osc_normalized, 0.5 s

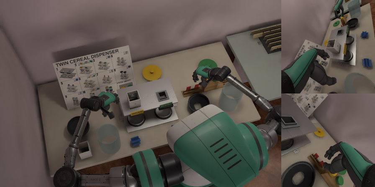R 542 -238 914, 3 6 -100, 93 38 5, 15, tips 15 32 124, 24 61 125, 7 62 125, -10 40 66, -21 39 59. L 462 267 1019, 3 1 -100, -64 77 -1, 74, tips 15 -3 124, 23 -91 125, 6 -91 125, -10 -41 66, -21 -39 60. Base. Camera -319 304 2464, 49 -12 -86, -27 -96 -2

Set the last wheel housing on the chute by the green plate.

[0.000, 0.000, 0.000, 0.000, 0.000, 0.000, 0.69, 0.000, 0.000, 0.000, 0.000, 0.000, 0.000, 0.000, 0.000, 0.000, 0.000, 0.000, 0.000, 0.000, 0.000, 0.000, -0.240, 0.559, -0.272, -0.027, -0.005, 0.562, -0.54, 0.000, 0.000, 0.000, 0.000, 0.000, 0.000, 0.000, 0.000, 0.000, 0.000, 0.000, 0.000, 0.000, 0.000, 0.000, 0.000, 0.000, 0.000]
